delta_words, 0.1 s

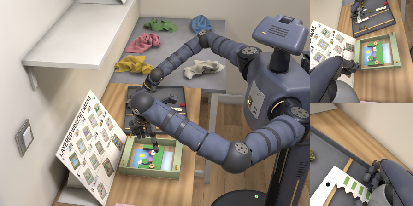R -111 1160 1552, 0 100 -7, -100 0 0, 25, tips 16 19 106, 17 74 107, 6 43 74, -10 40 66, -22 39 59. L -29 853 956, 19 97 -18, 31 -23 -92, 96, tips 15 12 123, 21 -106 124, 4 -106 125, -13 -107 122, -28 -104 102. Base. Camera 1165, -1 59 81, 100 2 0

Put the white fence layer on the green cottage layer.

R right 0 close 4t501504500i500495500m500500500r500501500l500500500 L right 0 tipaway 0 B500500500
